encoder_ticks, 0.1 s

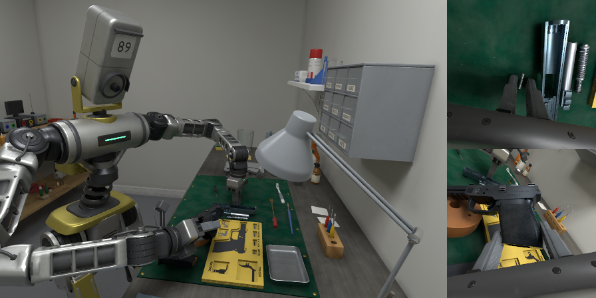R joints 51 40 -66 97 -55 32 -117, 467 14 988, 15 96 -23, 68 7 73, 57. L joints 56 76 -68 114 -102 83 44, 367 350 902, 0 0 -100, 12 -99 0, 15. Torso joints 439. Base. Camera 842 -518 1401, -51 82 -27, 84 54 4
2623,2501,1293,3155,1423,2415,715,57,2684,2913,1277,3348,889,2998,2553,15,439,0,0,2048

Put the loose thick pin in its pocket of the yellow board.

2622,2501,1295,3155,1426,2416,714,47,2673,2910,1271,3344,879,2983,2553,15,440,0,0,2048
